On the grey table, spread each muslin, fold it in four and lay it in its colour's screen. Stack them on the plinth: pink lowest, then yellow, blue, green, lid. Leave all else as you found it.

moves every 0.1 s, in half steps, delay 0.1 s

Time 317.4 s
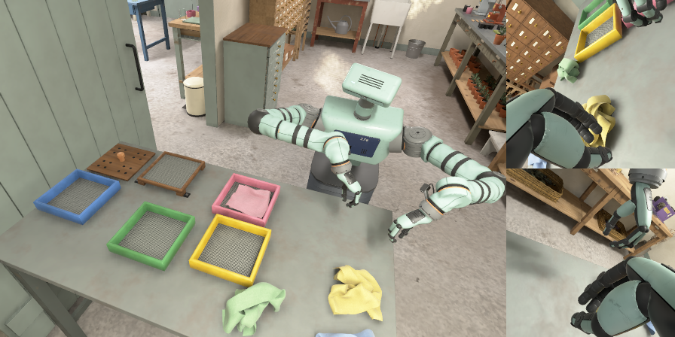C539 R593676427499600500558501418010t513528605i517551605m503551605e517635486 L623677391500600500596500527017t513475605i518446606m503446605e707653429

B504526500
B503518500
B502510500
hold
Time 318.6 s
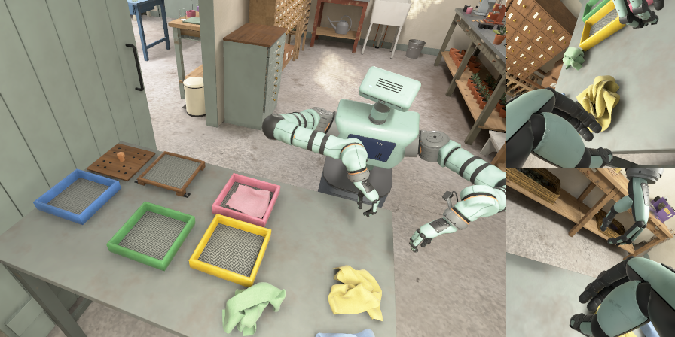C539 R600676417500600501556501417023t513522605i517557605m503557605e528636481 L633677383500600500596500529028t513481605i518440606m503440605e717653422

R444498457498510499500 L489494478500490500500
R444498457497510500500 L490494481498490499500
R444496457499510502500 L488494480497490500500
R444496457500510500500 L489494478499490502500
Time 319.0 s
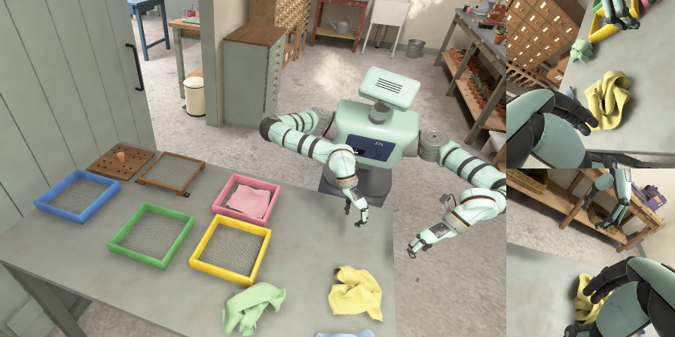C539 R588676407500600500549500413037t513514605i518564605m503564605e526639482 L631676378500600500593500536037t513485605i518436606m503436605e713653421

R444496457499510502500 L489496478500490500500
R443496456499510502500 L489496478500490500500
R444498457497508500500 L490494481500490500500
R447498460497508500500 L490494481497490500500
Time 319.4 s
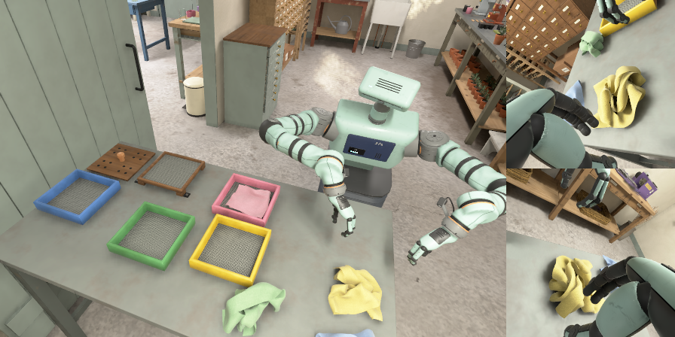C539 R576676398500600501544501410037t513514605i518564605m503564605e526641481 L628676373500600501591500542037t513486605i518436606m503436605e709653420

R457496468499508502500 L493494484497492500500
R471496479499506502500 L495496491
R486496491 L498496496500498500500
hold
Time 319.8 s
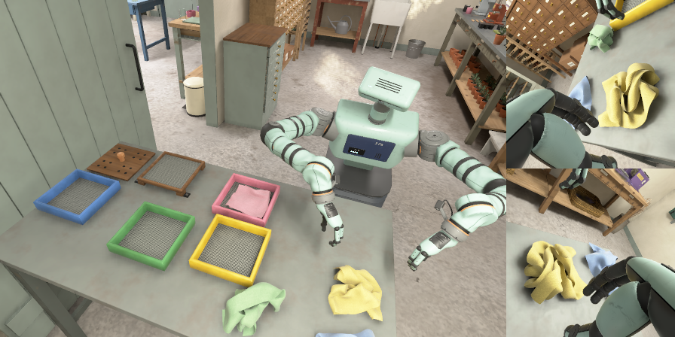C539 R567676391500600500539500408037t513514605i517564605m503564605e528643479 L627676370500600500588500547037t513486605i518436606m503436605e706652419

hold
hold
L500498503
hold
R504496501 L502498504
